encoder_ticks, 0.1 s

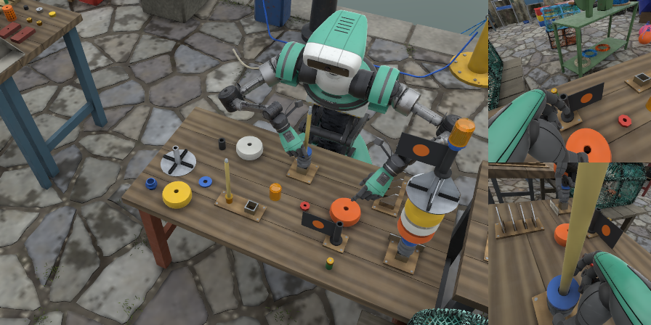R joints 79 44 -44 126 83 -76 33, 465 -9 135, -35 29 -89, 71 71 -4, 44, tips 16 7 119, 15 88 120, 6 44 71, -10 41 63, -21 40 57. L joints 85 77 -43 110 95 -61 34, 607 256 183, -4 -48 -88, -100 9 0, 46, tips 15 -5 125, 15 -88 125, 6 -44 74, -10 -40 66, -21 -39 59. Torso joints 31. Base. Camera 1692 352 1523, -58 -30 -76, -44 90 -2
2941,2549,1543,3478,2991,1184,2419,44,16,7,119,15,88,120,6,44,71,-10,41,63,-21,40,57,3013,2922,1557,3295,3126,1350,2431,46,15,-5,125,15,-88,125,6,-44,74,-10,-40,66,-21,-39,59,31,0,0,2048

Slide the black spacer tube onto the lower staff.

2942,2584,1586,3440,3053,1169,2354,39,15,10,115,15,84,116,6,44,73,-10,41,65,-21,40,59,3014,2922,1557,3295,3126,1350,2431,46,15,-6,125,15,-87,125,6,-44,74,-10,-40,66,-21,-39,59,31,0,0,2048
